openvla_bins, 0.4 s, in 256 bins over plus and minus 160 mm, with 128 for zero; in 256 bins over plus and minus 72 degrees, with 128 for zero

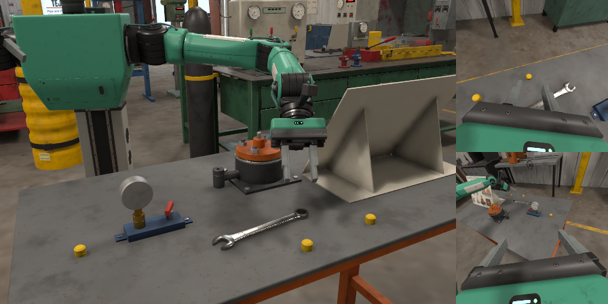R -540 -215 882, 76 62 -20, -50 35 -79, 110. L 145 47 749, -2 90 -43, -100 1 5, 42. Base. Camera 426, -2 -94 -35

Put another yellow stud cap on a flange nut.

128 128 128 128 128 128 255 131 167 107 129 126 128 97 128 128 128
